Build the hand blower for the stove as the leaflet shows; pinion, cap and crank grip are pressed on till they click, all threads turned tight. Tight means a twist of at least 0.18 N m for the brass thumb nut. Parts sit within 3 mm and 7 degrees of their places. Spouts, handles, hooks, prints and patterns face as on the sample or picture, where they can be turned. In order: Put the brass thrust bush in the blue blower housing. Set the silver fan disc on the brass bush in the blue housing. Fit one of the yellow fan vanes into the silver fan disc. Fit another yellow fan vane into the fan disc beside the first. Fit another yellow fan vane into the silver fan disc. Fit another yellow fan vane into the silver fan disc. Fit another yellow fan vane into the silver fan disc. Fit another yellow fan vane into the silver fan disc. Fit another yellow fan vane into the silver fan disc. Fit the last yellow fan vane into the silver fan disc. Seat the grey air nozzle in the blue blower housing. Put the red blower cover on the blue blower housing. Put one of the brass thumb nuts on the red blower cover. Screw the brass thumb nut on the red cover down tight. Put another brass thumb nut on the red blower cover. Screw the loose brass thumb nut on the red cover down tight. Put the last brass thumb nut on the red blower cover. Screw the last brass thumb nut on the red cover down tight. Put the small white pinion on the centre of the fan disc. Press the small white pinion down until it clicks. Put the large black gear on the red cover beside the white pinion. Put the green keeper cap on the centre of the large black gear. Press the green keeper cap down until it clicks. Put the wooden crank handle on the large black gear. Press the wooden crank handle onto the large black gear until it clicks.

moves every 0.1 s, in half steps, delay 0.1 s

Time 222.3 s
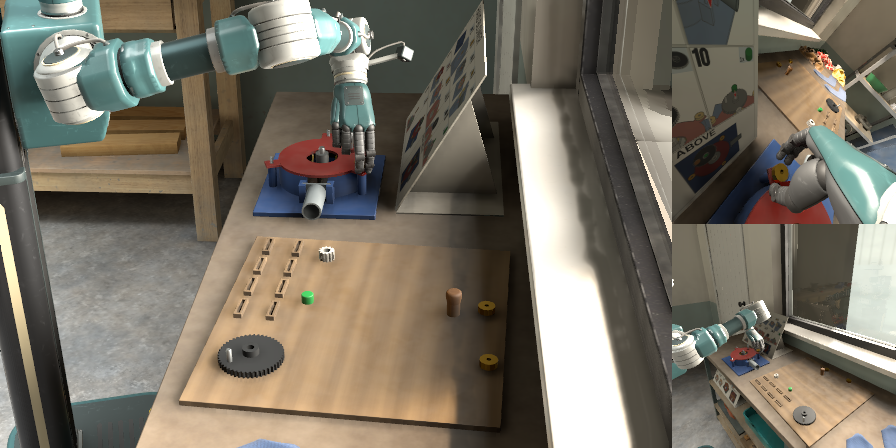C528 R507705694499600500508500400033t515523625i524571626m506571626r490541565l478540559e475630648

R496498502498408496500
R496496502500390498500
R496498500502380498500e482474419
R498498500502378500500
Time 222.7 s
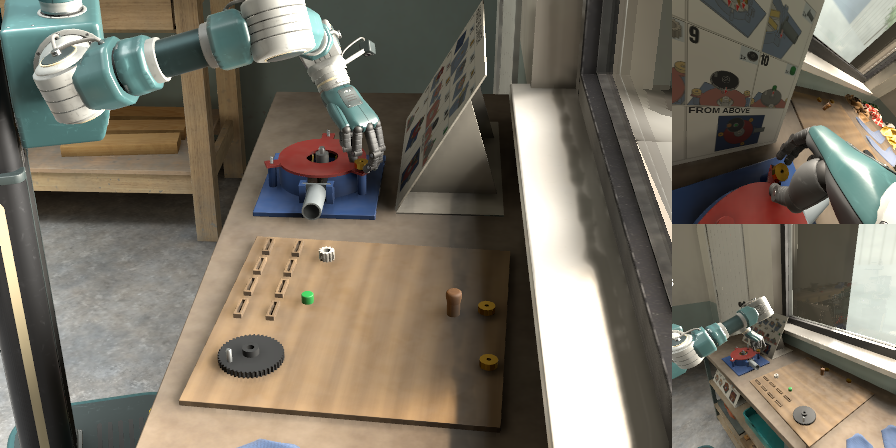C528 R507705694501600500568499427033t515523625i524571626m507571626r490540566l478540559e474625641

R498498502502378500500e471488398
R498498502502380500500
R496500500502382498500e463506397
R498500500502386498500
